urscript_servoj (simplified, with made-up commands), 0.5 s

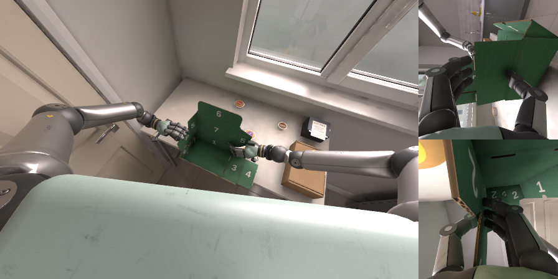R joints 63 51 -124 99 19 17 -31, 458 -66 86, 26 88 -39, -94 32 8, 0, tips 0 -18 142, 23 -3 144, 0 -3 143, -23 -4 142. L joints 62 45 -106 64 -38 78 13, 452 178 134, -31 -94 -15, 3 15 -99, 61, tips 0 42 144, 23 -38 147, 0 -37 146, -23 -38 147. Torso joints 896. Base. Head 7 61. Camera 118 10 755, 48 6 -88, 12 -99 0
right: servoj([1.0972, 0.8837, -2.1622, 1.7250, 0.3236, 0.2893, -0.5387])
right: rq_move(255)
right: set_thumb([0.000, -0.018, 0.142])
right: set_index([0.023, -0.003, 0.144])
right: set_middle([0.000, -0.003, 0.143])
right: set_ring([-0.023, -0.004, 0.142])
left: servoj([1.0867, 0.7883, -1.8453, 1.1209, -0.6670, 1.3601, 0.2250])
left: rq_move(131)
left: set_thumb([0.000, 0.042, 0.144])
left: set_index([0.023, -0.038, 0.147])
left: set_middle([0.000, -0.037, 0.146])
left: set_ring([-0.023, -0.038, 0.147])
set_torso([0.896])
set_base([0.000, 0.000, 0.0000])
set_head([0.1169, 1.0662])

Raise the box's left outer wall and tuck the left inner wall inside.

right: servoj([1.0821, 0.8648, -2.1650, 1.7043, 0.3174, 0.2935, -0.5315])
right: set_thumb([0.000, 0.005, 0.131])
right: set_index([0.023, -0.014, 0.138])
right: set_middle([0.000, -0.011, 0.139])
right: set_ring([-0.023, -0.012, 0.138])
left: servoj([1.0722, 0.7735, -1.8301, 1.1169, -0.6561, 1.3702, 0.2245])
left: rq_move(163)
left: set_thumb([0.000, 0.036, 0.145])
left: set_middle([0.000, -0.038, 0.146])
set_torso([0.895])
set_base([0.000, 0.000, -0.0004])
